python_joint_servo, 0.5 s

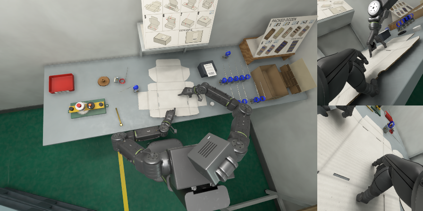R joints 58 45 -78 88 89 -48 -39, 513 -142 11, -1 -3 -100, 32 95 -3, 58, tips 13 -7 103, 12 91 103, 5 37 62, -8 34 56, -18 32 50. L joints 36 40 -91 124 -28 -53 92, 375 -19 26, 31 -42 -85, -81 35 -47, 28, tips 13 -12 90, 13 -68 91, 5 -36 62, -9 -34 55, -18 -33 50. Torso joints 823. Base. Camera 142 246 1133, 27 -14 -95, -16 -98 9
right.servo_j([1.006, 0.789, -1.368, 1.544, 1.559, -0.833, -0.675])
right.gripper.move(0.058)
right.move_thumb(0.013, -0.007, 0.103)
right.move_index(0.012, 0.091, 0.103)
right.move_middle(0.005, 0.037, 0.062)
right.move_ring(-0.008, 0.034, 0.056)
right.move_little(-0.018, 0.032, 0.050)
left.servo_j([0.624, 0.697, -1.585, 2.170, -0.497, -0.919, 1.606])
left.gripper.move(0.028)
left.move_thumb(0.013, -0.012, 0.090)
left.move_index(0.013, -0.068, 0.091)
left.move_middle(0.005, -0.036, 0.062)
left.move_ring(-0.009, -0.034, 0.055)
left.move_little(-0.018, -0.033, 0.050)
torso.move(0.823)
base.move(0.000, 0.000, 0.000)

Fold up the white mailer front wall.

right.servo_j([0.996, 0.779, -1.375, 1.525, 1.559, -0.830, -0.684])
right.move_thumb(0.016, -0.007, 0.103)
right.move_index(0.015, 0.095, 0.101)
right.move_middle(0.006, 0.036, 0.062)
right.move_little(-0.017, 0.032, 0.050)
left.servo_j([0.698, 0.711, -1.554, 2.210, -0.460, -0.915, 1.597])
left.gripper.move(0.025)
left.move_thumb(0.012, -0.014, 0.089)
left.move_little(-0.017, -0.033, 0.050)
torso.move(0.822)
